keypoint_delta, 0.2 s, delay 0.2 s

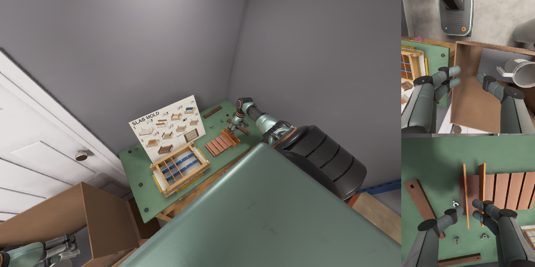R 234 744 581, -7 100 -5, -82 -9 -57, 15, tips 0 -17 146, 12 15 147, -12 15 147. L -420 545 -50, 10 99 8, -76 13 -64, 28, tips 0 23 145, 12 -22 146, -12 -22 146. Base. Camera 1687, 0 80 60, 100 0 0

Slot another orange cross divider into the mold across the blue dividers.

R500514500500501500500501500t500500500i500500500m500499500 L500500500504499503497500497t500500500i500500500m500500500 B500500500
